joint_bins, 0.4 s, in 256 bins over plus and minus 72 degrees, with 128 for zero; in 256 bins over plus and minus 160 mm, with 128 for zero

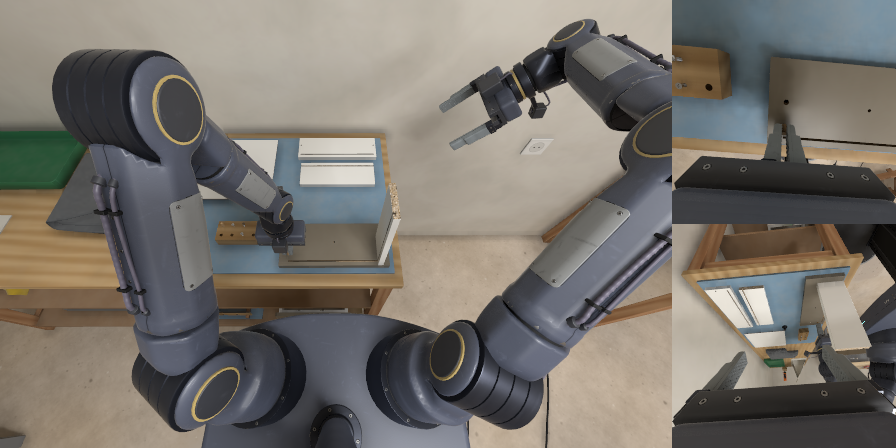R joints 20 35 8 64 20 88 74, 543 -252 313, -1 71 -70, -100 -1 0, 108. L joints -28 43 -19 124 -19 20 31, 361 130 53, 0 0 -100, 0 -100 0, 6. Torso joints 569. Base. Head 0 60. Camera 40 -1 746, 50 0 -87, 0 -100 0

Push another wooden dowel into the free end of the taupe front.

128 128 128 128 128 128 128 250 128 129 128 128 128 127 128 1 128 128 128 128 128 128
